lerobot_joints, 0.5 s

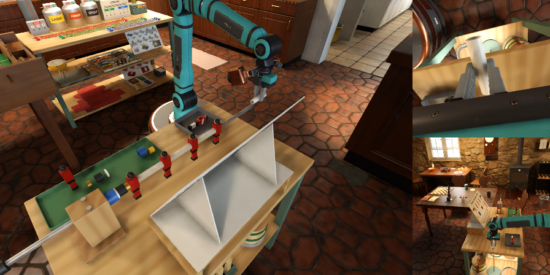R joints -41 0 102 0 77 86, 509 392 130, -1 -1 -100, 70 71 -1, 19. Base. Camera 1393 177 672, -75 -2 -66, -2 100 0
{"j1.pos": -41.3, "j2.pos": 0.4, "j3.pos": 102.5, "j4.pos": -0.2, "j5.pos": 77.4, "j6.pos": 85.8, "grip.pos": 18, "forward.pos": 0.0, "left.pos": 0.0, "turn_left.pos": 0.0}

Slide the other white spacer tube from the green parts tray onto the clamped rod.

{"j1.pos": -41.1, "j2.pos": 2.0, "j3.pos": 101.0, "j4.pos": -0.1, "j5.pos": 76.9, "j6.pos": 85.7, "grip.pos": 9, "forward.pos": 0.0, "left.pos": -0.1, "turn_left.pos": 0.0}
